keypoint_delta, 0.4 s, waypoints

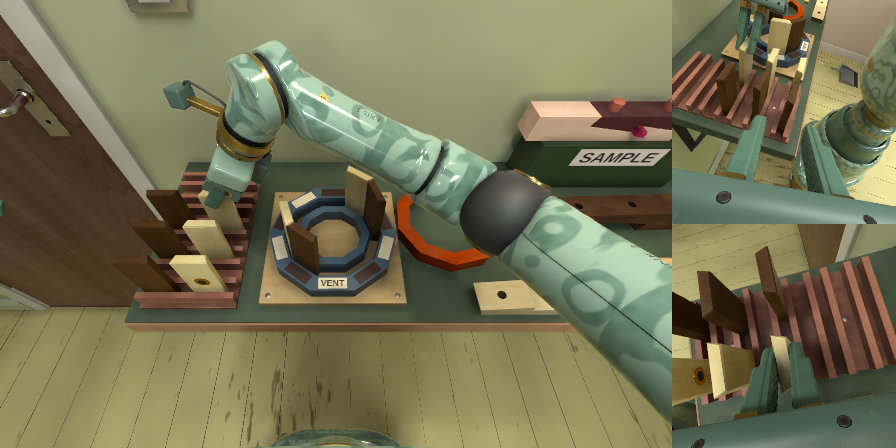R -186 360 315, -54 84 1, 2 0 100, 12. L -392 274 202, 83 55 11, 13 0 -99, 34. Base. Head 0 54. Camera 472, 0 81 59, 100 0 0

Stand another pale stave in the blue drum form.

R515459497499500530504500505 B500500500 E500500
